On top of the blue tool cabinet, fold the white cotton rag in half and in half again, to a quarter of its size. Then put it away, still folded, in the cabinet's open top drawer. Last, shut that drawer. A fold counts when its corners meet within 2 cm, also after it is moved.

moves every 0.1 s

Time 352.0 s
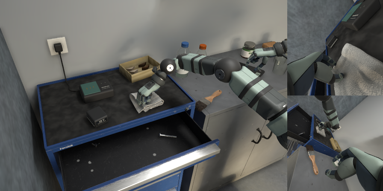C538 R621633476469595507408468523018t513518604i513561606m505537563r492534555e720607491 L495664448489599493583513554013t512478604i513444605m505463562r492466555e571604421

L504500500t500497500i500504500
L504501500t500498501i500506500
L504501501t500498501
L504500501t500497501i500506500
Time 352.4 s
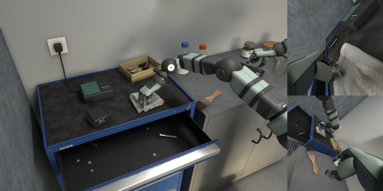C538 R621634476469595507408468523018t513518604i513561606m505537563r492534555e720607491 L497664448489599493583513554005t512473604i513449606m505463562r492466555e572604422

L504501500t500496500i501507500
L504501500t500496500i501507499
Lt500496500i501508498
Lt500496500i501508498
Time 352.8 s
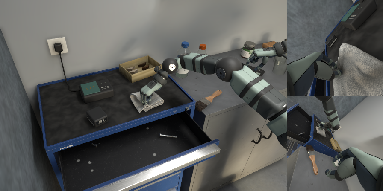C538 R621633476469595507408468523018t513518604i513561606m505537563r492534555e720607491 L498664449489599493583513554000t513469605i513453606m505463562r492466555e573604422

Lt500495500i501503499
Lt500498499i501505498
Lt501490497i502513496m500500499r500500499
Lt501483494i503519493m500500497r500500497
